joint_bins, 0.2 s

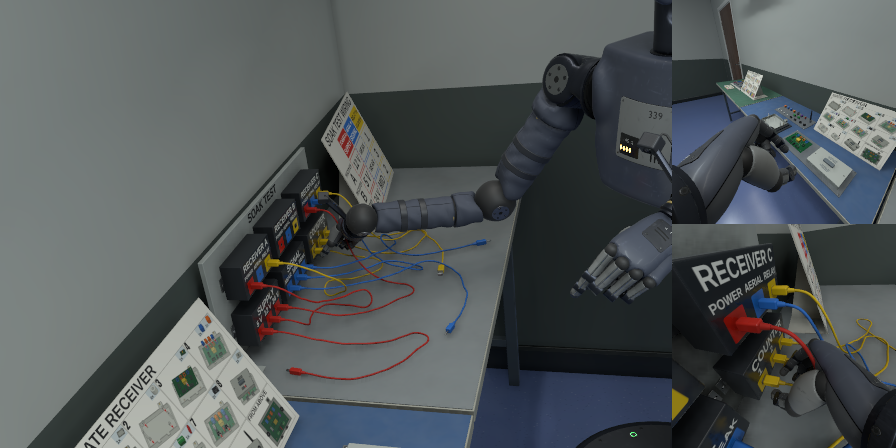R joints 19 24 15 70 -34 -80 131, 498 -657 61, 47 -48 -74, -71 -70 0, 12, tips 15 27 124, 15 66 125, 7 43 74, -10 40 66, -22 39 60. L joints 31 25 14 128 39 -98 47, 533 277 385, 41 -52 -75, -89 -40 -21, 11, tips 15 -28 124, 15 -65 126, 6 -43 74, -10 -40 66, -22 -39 59. Torso joints 759. Base. Camera 1181 953 953, -37 -82 -43, -87 47 -15

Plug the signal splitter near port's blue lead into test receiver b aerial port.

131 129 127 123 128 131 129 32 128 128 128 128 128 128 128 128 128 128 128 128 128 128 128 128 128 128 128 128 128 128 29 128 128 128 128 128 128 128 128 128 128 128 128 128 128 128 128 128 128 128
